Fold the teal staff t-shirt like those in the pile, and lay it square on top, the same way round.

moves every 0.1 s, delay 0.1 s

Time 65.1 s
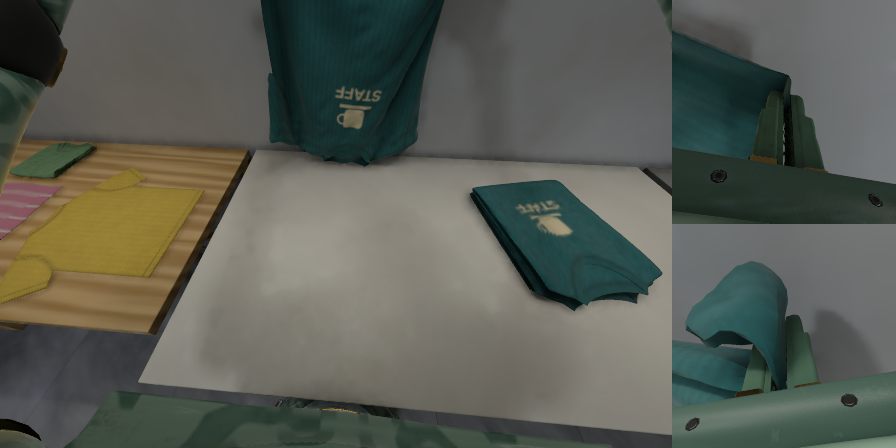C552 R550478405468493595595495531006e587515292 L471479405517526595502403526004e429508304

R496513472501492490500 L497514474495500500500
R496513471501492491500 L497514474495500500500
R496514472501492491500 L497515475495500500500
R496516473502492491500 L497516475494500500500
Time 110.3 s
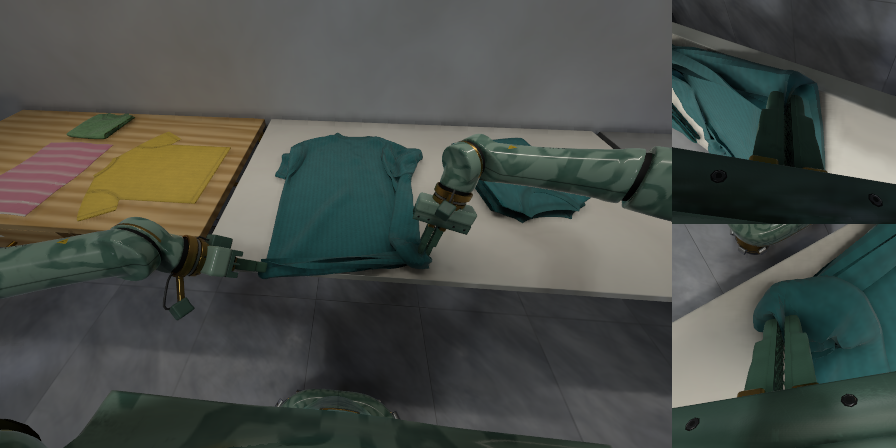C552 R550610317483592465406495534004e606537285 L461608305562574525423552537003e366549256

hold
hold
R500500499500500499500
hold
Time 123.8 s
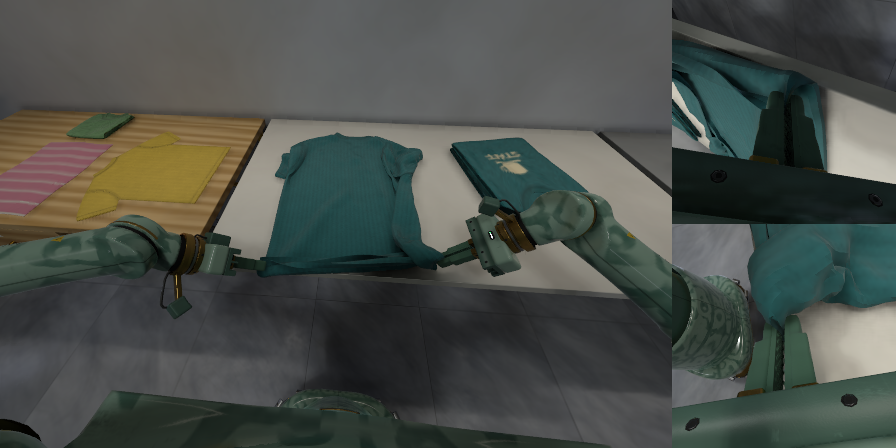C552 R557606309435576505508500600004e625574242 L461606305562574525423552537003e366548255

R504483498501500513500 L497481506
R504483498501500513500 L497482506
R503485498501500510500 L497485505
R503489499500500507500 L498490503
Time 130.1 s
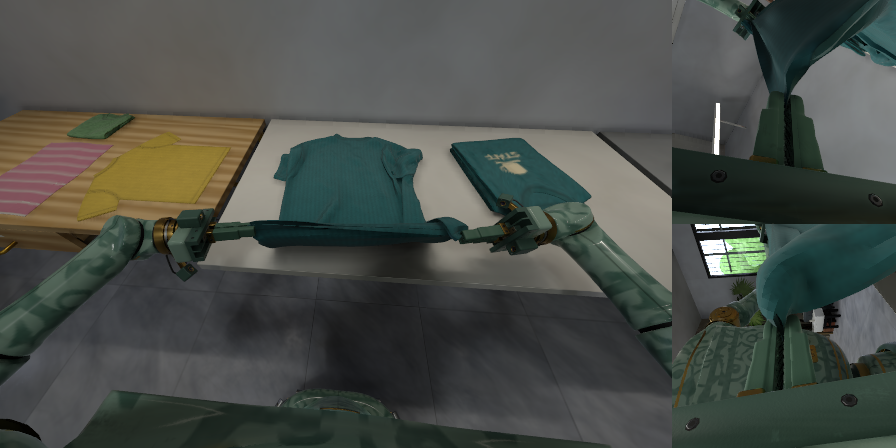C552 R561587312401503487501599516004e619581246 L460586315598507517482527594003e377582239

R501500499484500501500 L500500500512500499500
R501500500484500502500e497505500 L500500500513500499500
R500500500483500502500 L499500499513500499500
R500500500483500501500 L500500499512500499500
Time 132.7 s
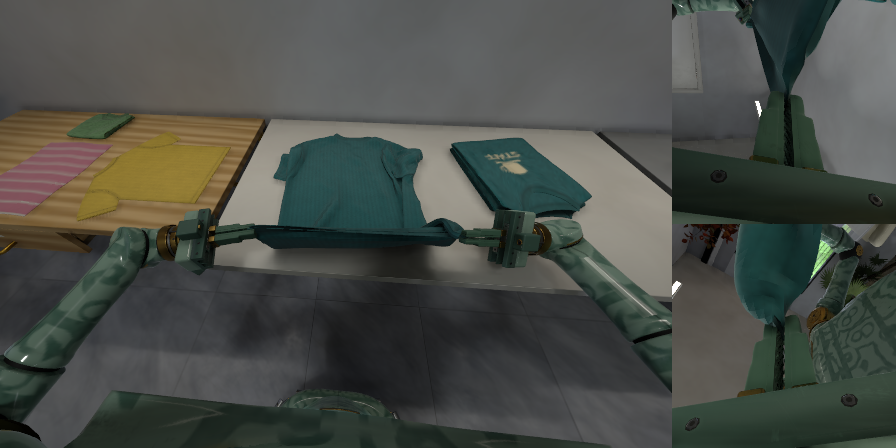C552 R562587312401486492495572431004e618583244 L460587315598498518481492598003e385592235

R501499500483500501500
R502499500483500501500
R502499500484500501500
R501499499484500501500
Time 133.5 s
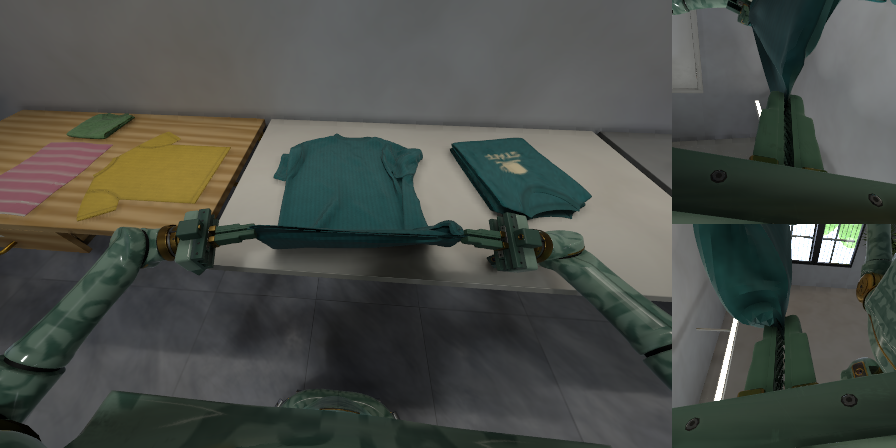C552 R562586312402480501493529405004e620582241 L460587315598498518481492598003e385592235

R501499500484500501500
R501499500484500501500
R502499500483500502500
R502500499484500502500
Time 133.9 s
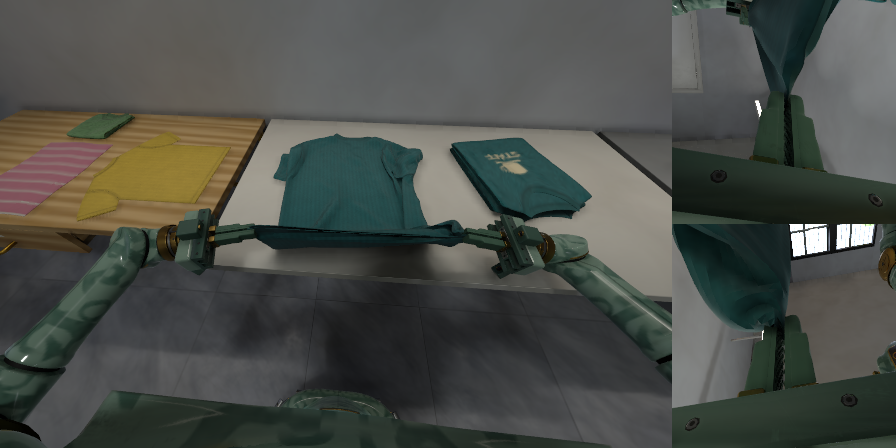C552 R563586312402479506493504400004e621581238 L460587315598498518481492598003e385592235

R501500499487501501500
R501499500490500500500e501500495
R501499500495500500500
hold
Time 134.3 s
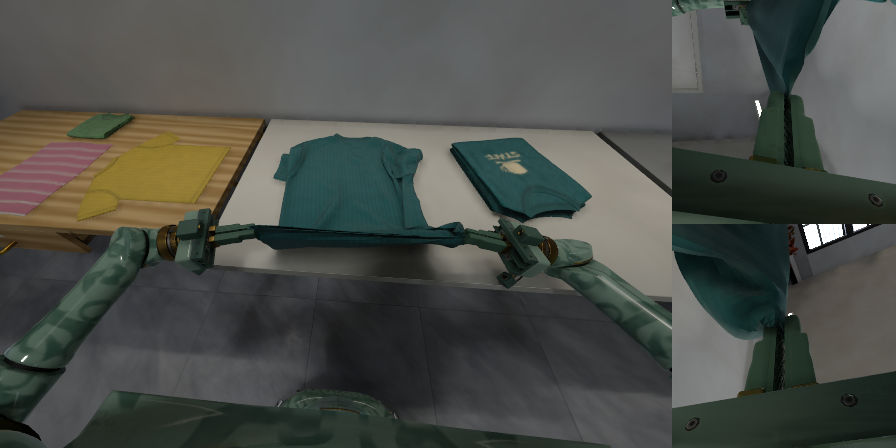C552 R563586312403480511493484402004e623580236 L460587315598498518481492598003e385592235

hold
hold
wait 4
R500501495499501497500 L499500496501500500500
R499503490499503494500 L498502491502500500500
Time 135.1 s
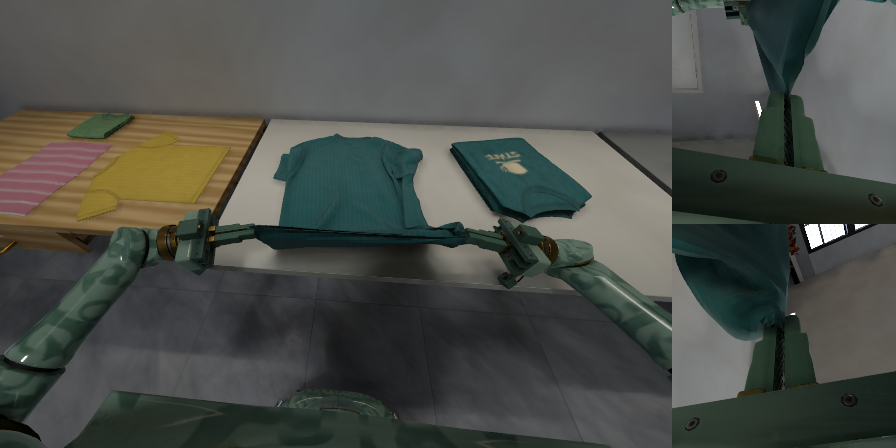C552 R563586312403480511492483402004e622580236 L460587315598498518481492598003e385592235

R498506485499505491500 L497504486503500499500
R497509481499506489500 L496507484503501499500
R497511480498506487500 L496509483504501500500
R498512480498506486500 L497510483504500500500
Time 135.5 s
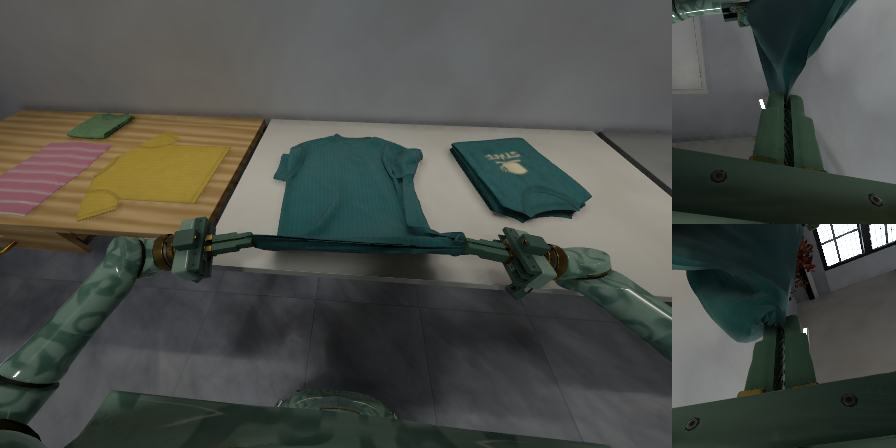C552 R562588307402492518484483403004e627574228 L459589310598496518482489598003e386593230

R498513481499506487500 L497512484504500499500
R498514482499505490500 L497513486505500499500
R499516483499503494500 L497515488506500500500
R499517484 L498517489506501500500
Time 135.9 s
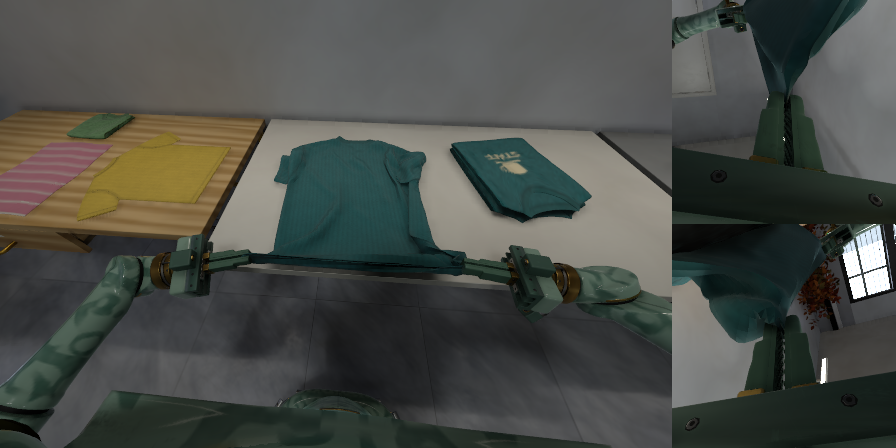C552 R560594299404509526473485405004e633563220 L458594303598495518481482597003e388594222

R499518485 L498519490506501499500
R499518487 L498519492506500499500
R499515490 L498516494505500500500
R500511493 L499511496504500500500
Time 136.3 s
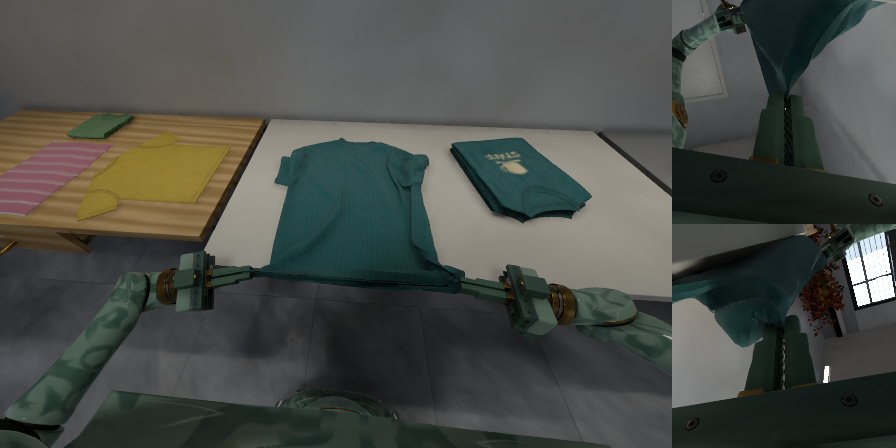C552 R560602293404511527471486405004e633563216 L457602299598492517481474595003e393597218

R500506496 L499506498
hold
hold
hold
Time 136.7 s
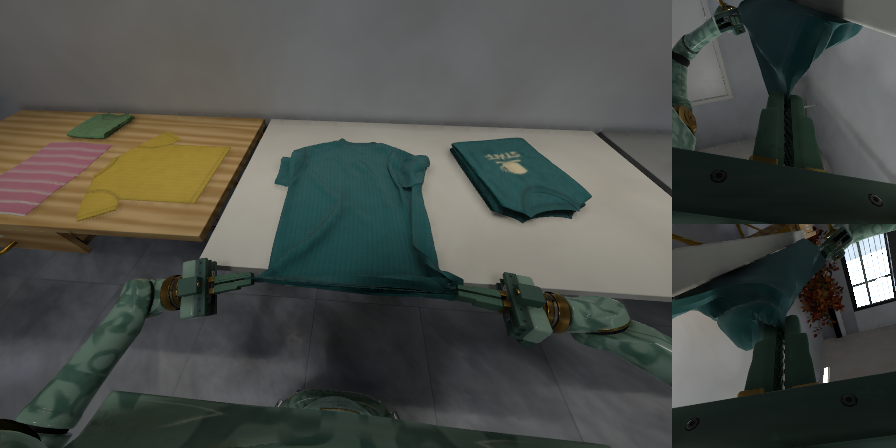C552 R559605291404511527472485405004e632565216 L457605298598491517481470594003e394598218

R501500499500500499522 L499499500500500501523
hold
R500500499500500500500
R500500500 L500500500
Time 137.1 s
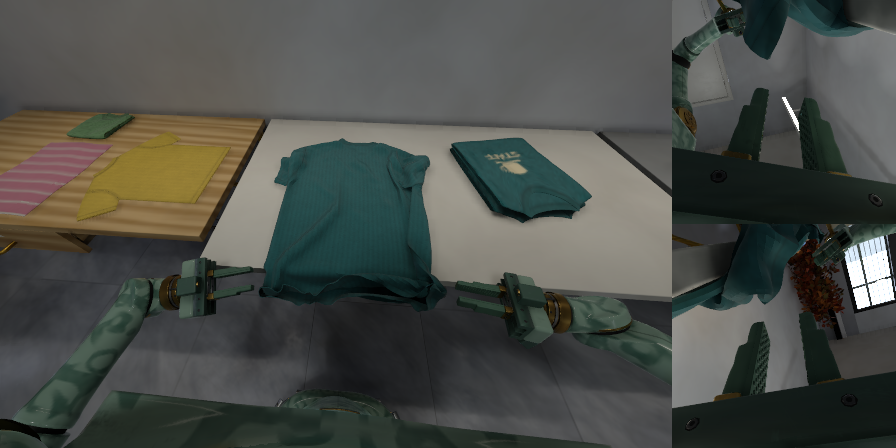C552 R559605291404512527471486405026e632564216 L457605298598492517481470594026e394598218

hold
R506498498 L494499499
R515495495500500500505 L484497497500500500505
R522491494500500498500 L478495496499500502500
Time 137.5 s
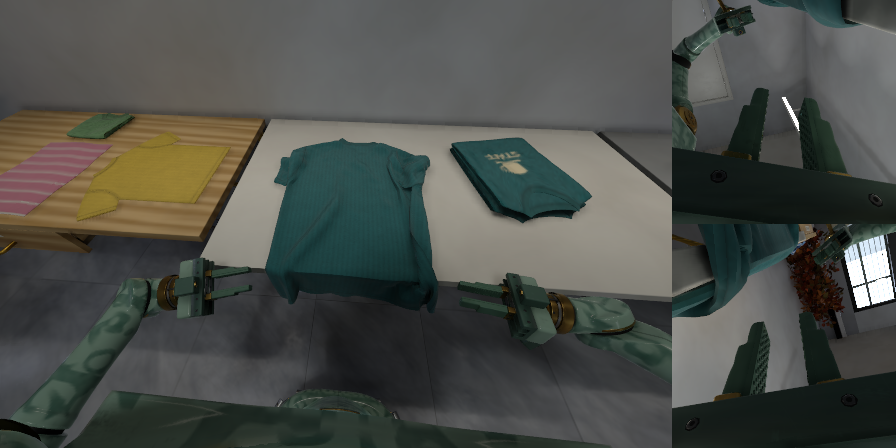C552 R561604291404512527471486405026e632563215 L455605298598492517481470594028e394597217

R525487494500499496504 L478493496498501504500
R520484497500498493500 L484491499496502509500
R512484500500497490500 L493489503495503513505
R505484503500496488500e505436535 L498486505493503515500
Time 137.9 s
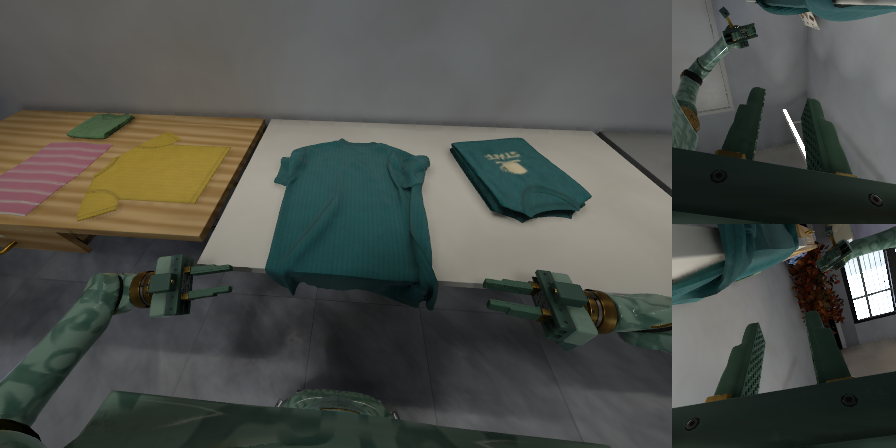C552 R570599289405520526472488405034e637548218 L447602297599503516486473595036e386591217

R503484505500495487504 L498483506493503516500
R503483505500496487500 L497481506493503517500
R504484505501496487503 L497480507493503517505
R503484507501496487500 L497480509493503516500
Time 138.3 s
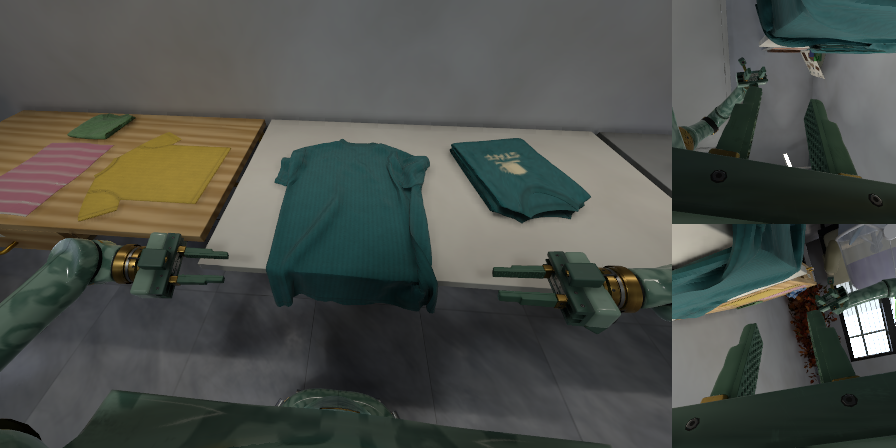C552 R572593291409538520476493403041e637524230 L446595300595528509496481598041e375579224

R502484508500497487500 L497479510493503516500
R501484509500497488500 L497480510493503516500e481450536
R501485510500496488505 L497481511494503516505
R502487511500496487500 L496484512495502515500
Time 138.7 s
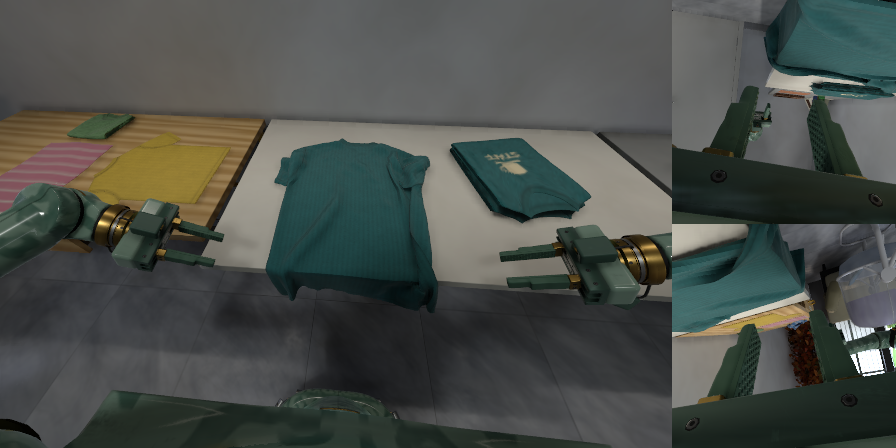C552 R573586295417554516480498402046e632508235 L445586304586551500505492600046e365560238

R502488511500497488500 L494486512495501514500
R502489512499497487503 L495488514497501515503
R502490518498498485500 L499489520499500516500
R501490525498498483503e471473525 L502489528501500517500
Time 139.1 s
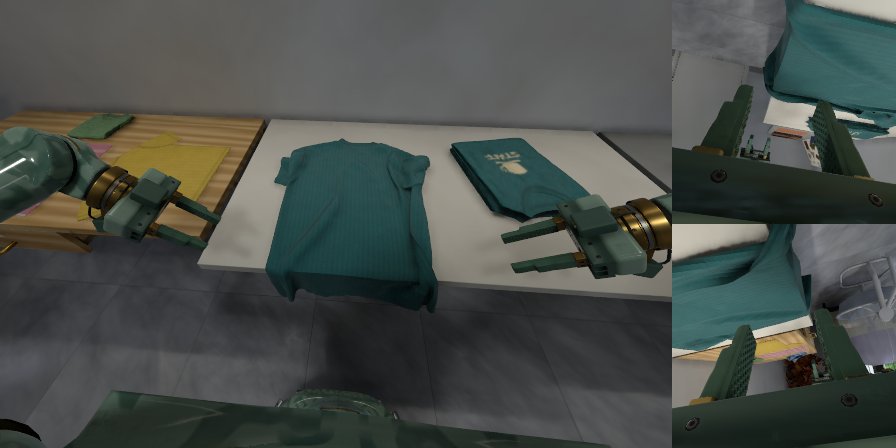C552 R573581300429570511485500401049e624495241 L443581310572569494508500600049e365552250

R499490532498498483500e472480527 L506489534502500518500
R498491537498498483500e472486530 L509489537502499518505
R498491541498498483500e473492532 L511489540502499517500
R497491542499498484505e478500531 L512490541502500516500
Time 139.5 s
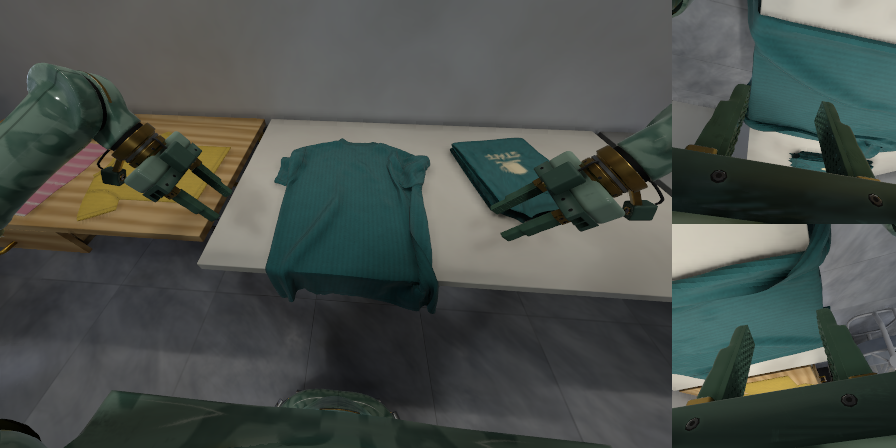C552 R573577314450586506488500401052e611485253 L446577324551586496508501600054e375557271

R496492542499498485500e486509529 L513491541502500515500
R496493542499498486500e493519529 L514492541502499514505
R497494543499498486500e497528531 L514493541502499514500
R497495540499499488503e498532531 L513494538502500512500
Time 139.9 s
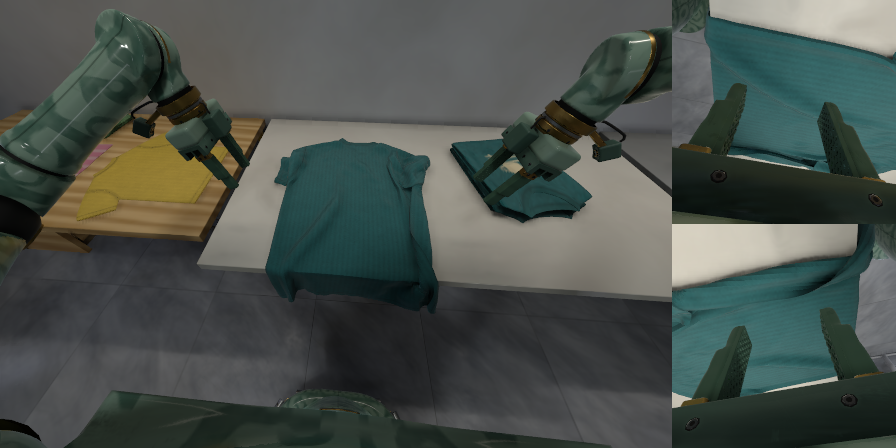C552 R571573333470595503492500400057e604489267 L451573342530595497508500600059e390551290

R498496531499499490500e499530524 L510495530501500509500
R499497520500500493500e499523517 L506497519501500506500
R499498509e500512508 L503499508501500503500
hold
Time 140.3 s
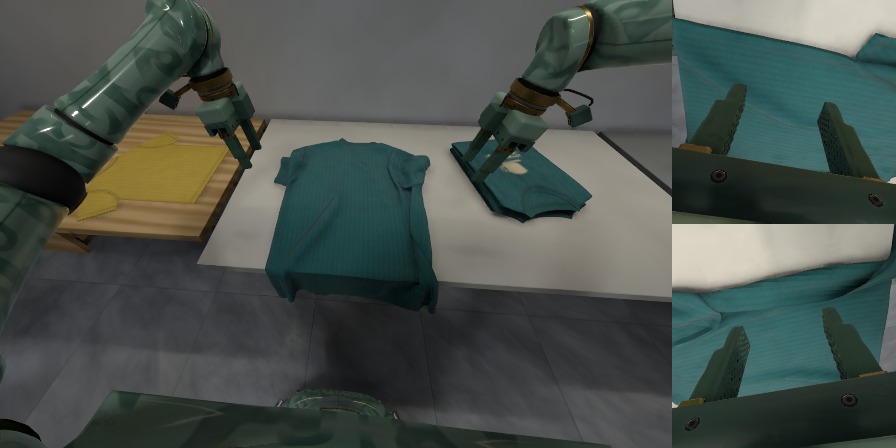C552 R570572345483599501492500400060e603501278 L455572354517598498508501600059e403545301

hold
hold
hold
R502498500501499501500
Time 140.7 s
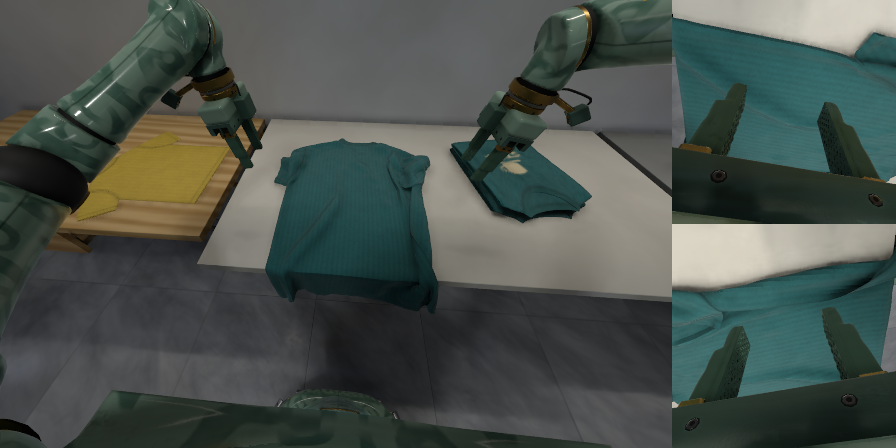C552 R570572345483599501492500400060e603502278 L455572354517599499508500600059e404545301

R503496500502498502500
R505493500504497503500e507497492
R508490500507495505500e509492487
R510487501510494506500e512491483
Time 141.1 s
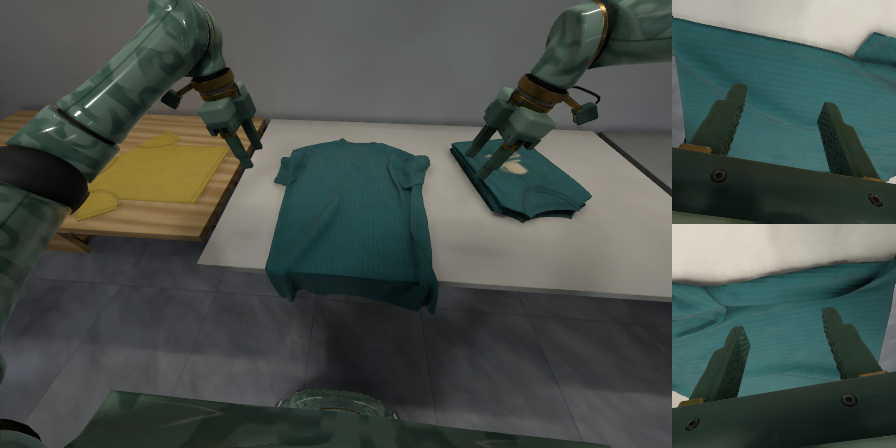C552 R571570346479598505496505400060e605501276 L455572354517598499508500600059e404545301

R511483502512493507500e515492479
R513480502515492508500e517492476
R515477502518492509500e519493472
R516475502521493510500e521495468
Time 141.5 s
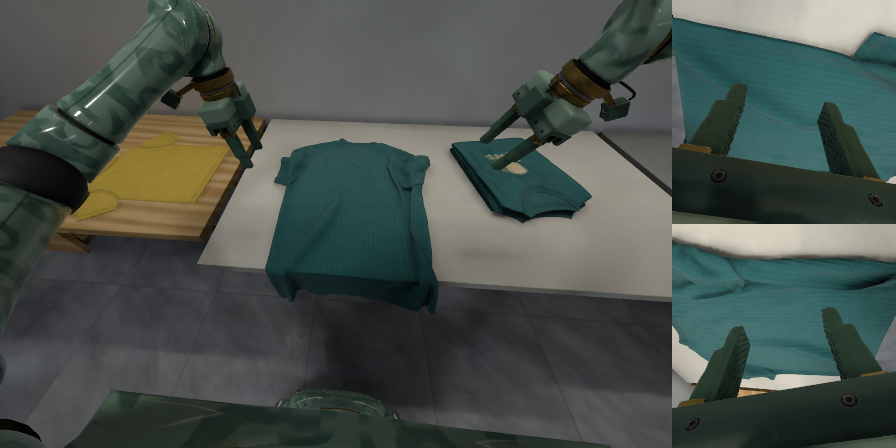C552 R577563347467592521505524403060e611498268 L455572354517598499508500600059e404545301

R518472502524493510500e523498463
R520469501527495509500e524502461
R522467501530497508500e524507459
R524466500532500507500e523512458 L500499500
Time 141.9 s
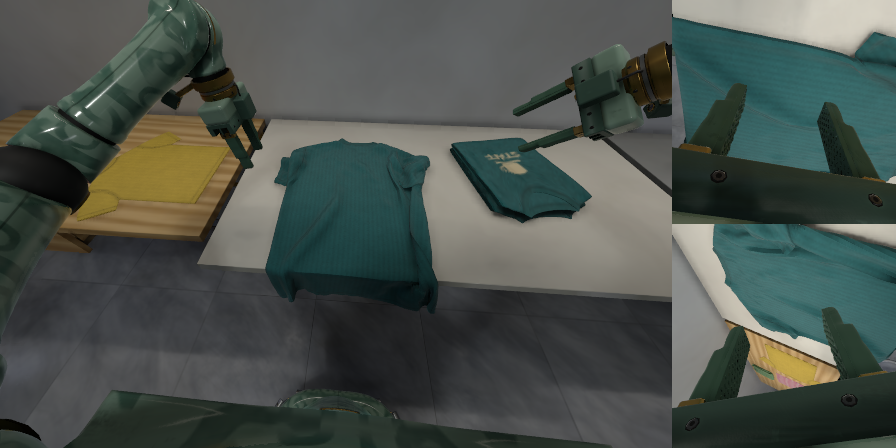C552 R585550348452573549508559420060e621497253 L455572354517598498508500600059e404545301

R526468499533503506500e523519457
R528471498533507505500e522526459
R529476497532512503500e520532462
R528485495528515501500e518540466
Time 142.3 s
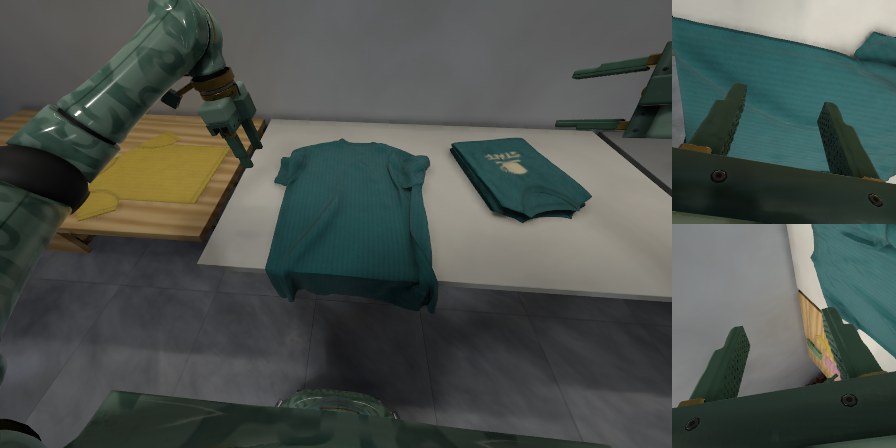C552 R596537347452536580497591458060e630504234 L455572354517598499508500600059e404545301

R523496494522517500500e515547474
R514507495515517499500e511549484
R504517496507517499500e507551493
R505525499497518503500e504546500
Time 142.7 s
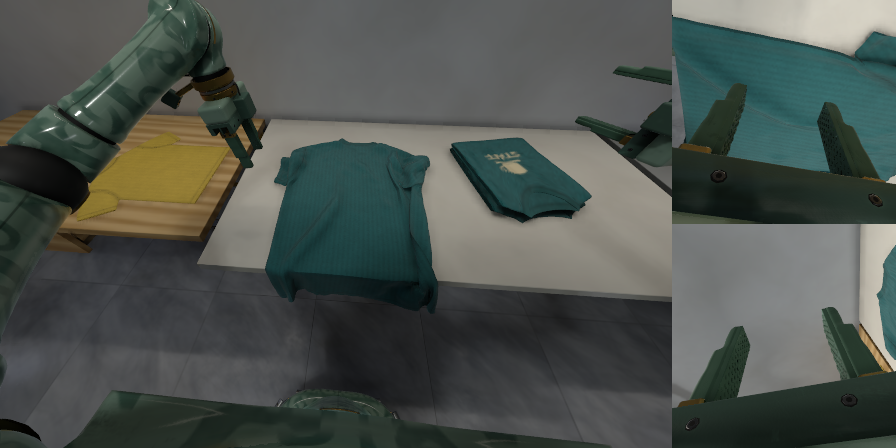C552 R605536345474509596491599488060e637523223 L455572354517598499508500600059e404545301

R512529502489520511500e501537507 Le499499499
R514534501483520515500e499529512
R506539499479517516500e498524516
R499542499476514516500e497521521
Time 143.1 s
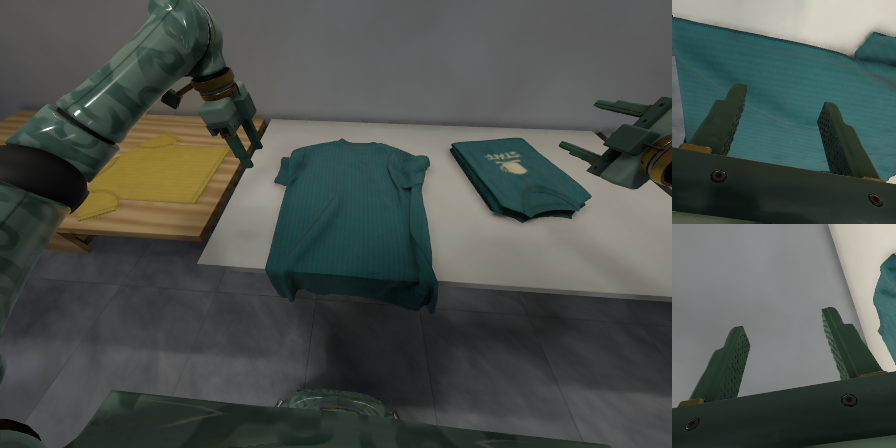C552 R609549346498525597470592476060e638540225 L455572354517598499508500600059e404545301

R493539500474511516500e495517529
R485535499473507515500e494514531
R476529496472503513500e492509535
R468522492473498509500e491503536
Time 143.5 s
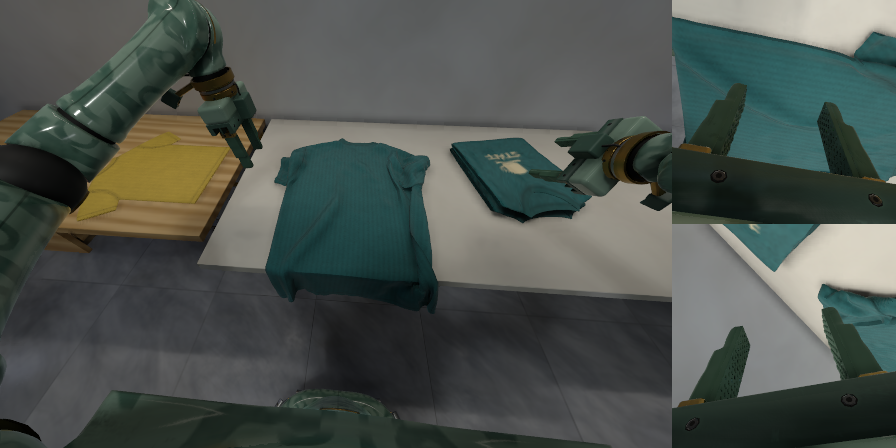C552 R605566346500560580446568450060e636547236 L455572354517598499508500600059e404545301

R464513488474494505500e490495536
R463505485474491501500e488490537
R465497483476489498500e487485536
R469491482478487495500e486481534
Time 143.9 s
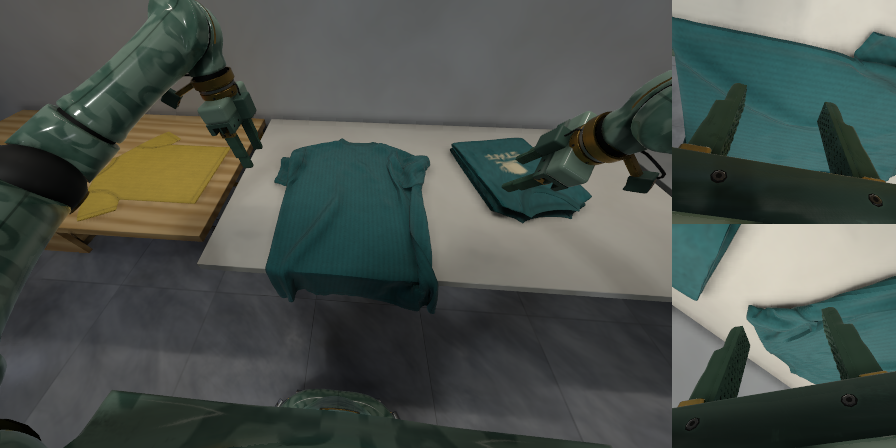C552 R589571341490586551450540423060e631546252 L455572354517598499508500600059e404545301

R475486482481486493500e486478530
R480481482483485492500e485474527
R484478487484485492500e484472525
R486480500487487496500e480474527
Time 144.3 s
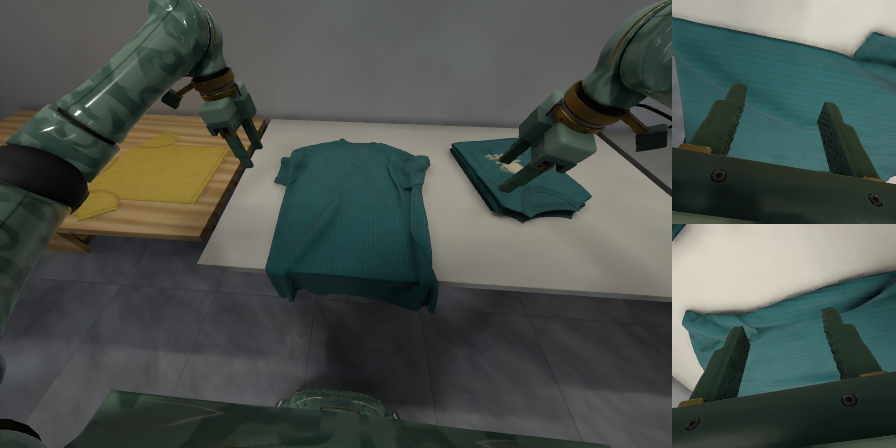C552 R579565333493597524472521406060e625537265 L455572354517598499508500600059e404545301

R486486512490491501500e480480524
R487489516492494504500e481484520
R489489515494495504500e483486516
R490489514496495503500e484489514
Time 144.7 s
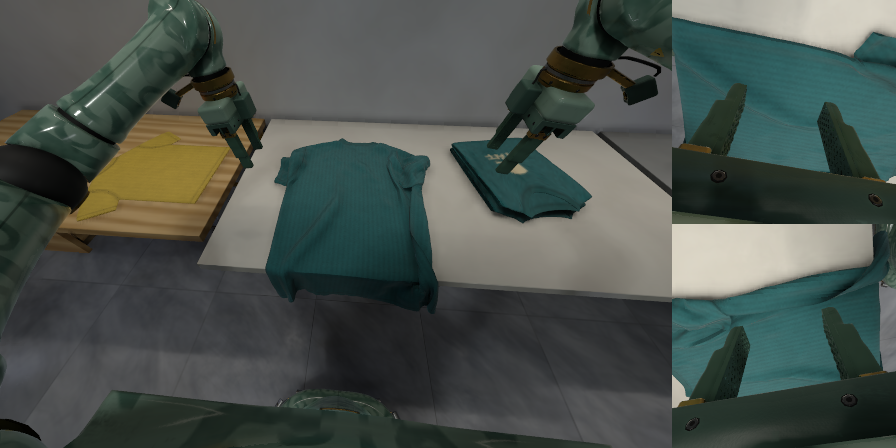C552 R573559338489599508485506401060e617527275 L455572354517598499508500600059e404545301

R491490512498496503500e486489512
R492490511498497503500e488489508
R493490508499498502500e490491506
R494492506499498502500e491493506
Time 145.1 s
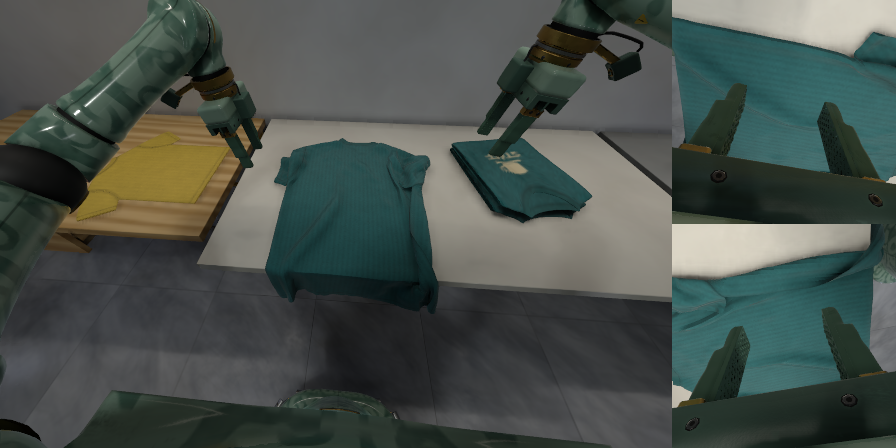C552 R569554343485599502490501400060e610522280 L455572354517598499508500600059e404545301

R496494505e493494504
R497495504500499501500
hold
hold
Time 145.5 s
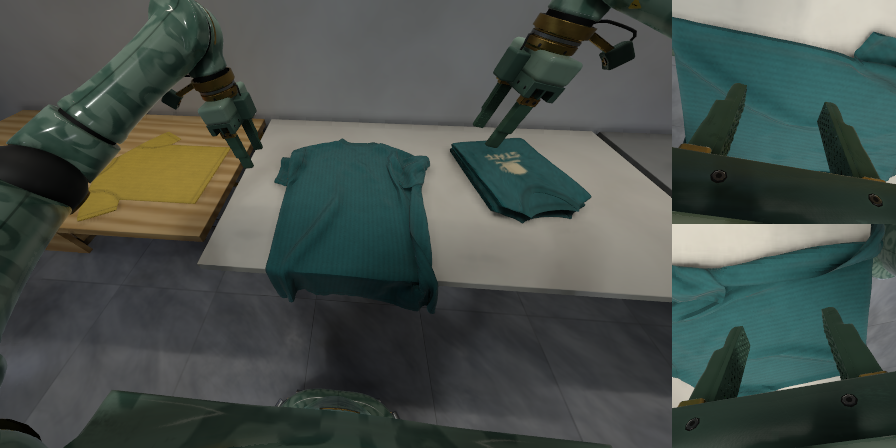C552 R567552345483599501492500400060e607519282 L455572354517598499508500600059e404545301

hold
hold
B501500500
B503500500
R500499500 B504500500
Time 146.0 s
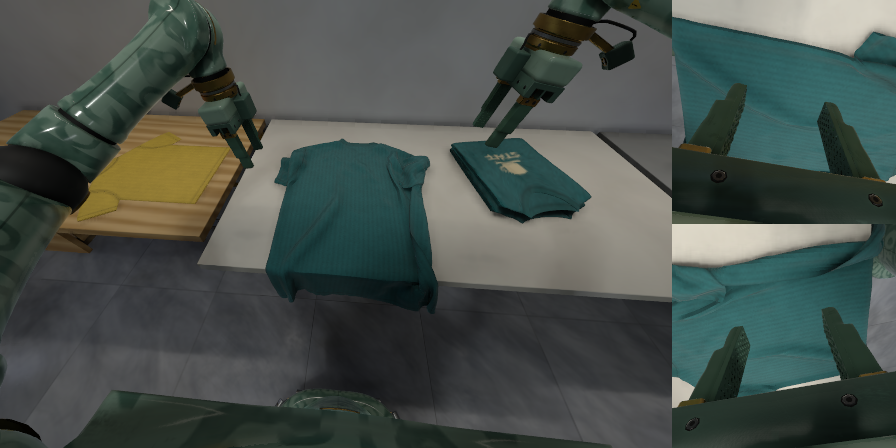C552 R567552345483599501492500400060e607520283 L455572354517598499508500600059e404545301

B506499500
B509499500
B510499500
B512499500
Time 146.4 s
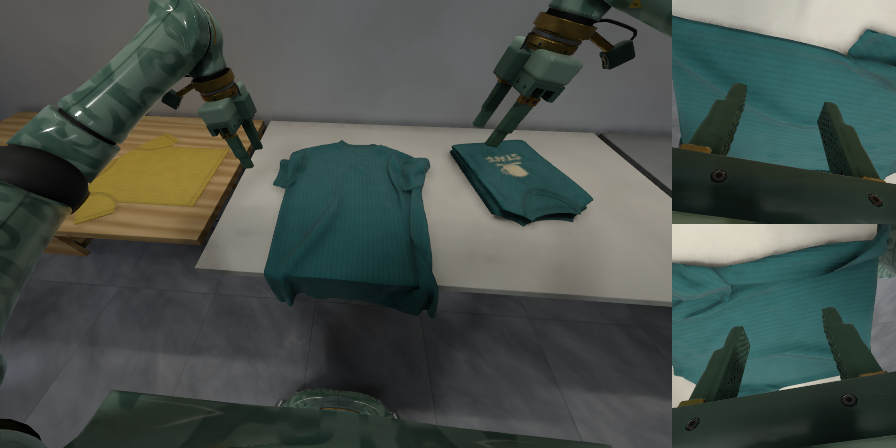C552 R567552346483599501492500400060e607519282 L455572354517598499508500600059e404545301

B514500500
B515500500
B516499500
B517498501
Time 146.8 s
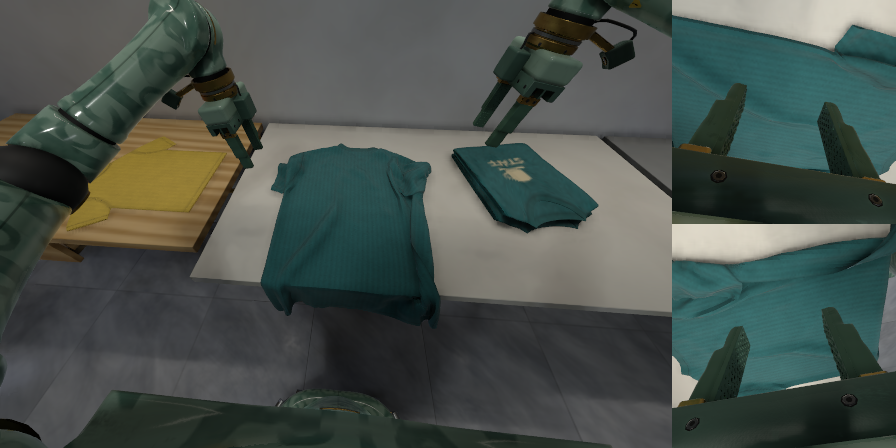C552 R567552345483599501492500400060e607519282 L455572354517598499508500600059e404545300

B519498501
B520499500
B521499500
B522499500
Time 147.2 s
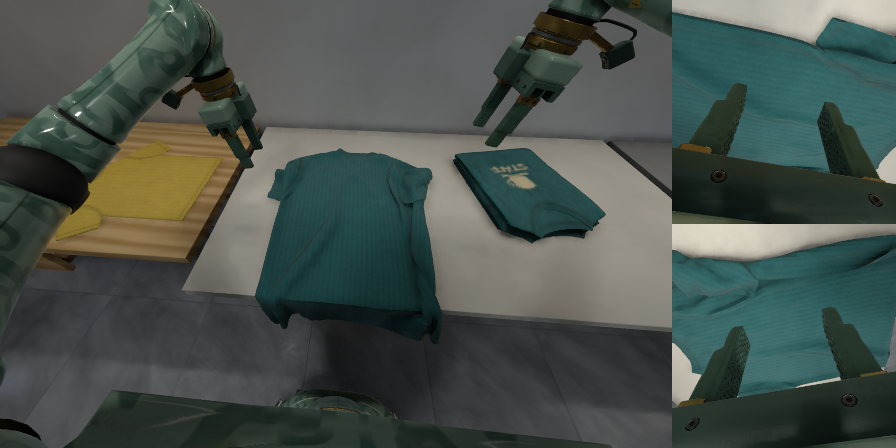C552 R567552345483599501492500400060e607519281 L455572354517598499508500600059e404545300

B522499500
B522498500
B523498500
B523499500
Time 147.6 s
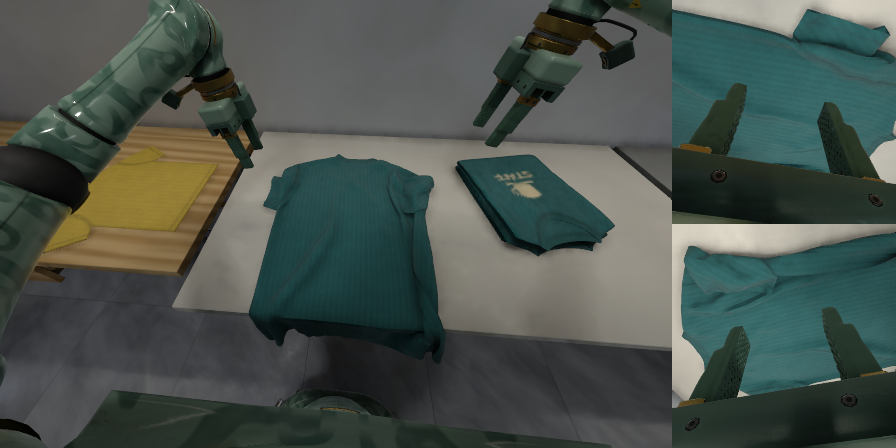C552 R567552346483599501492500400060e607519281 L455572354517598499508500600059e404545300

B523499500
B522498501
B522498501
B522499500
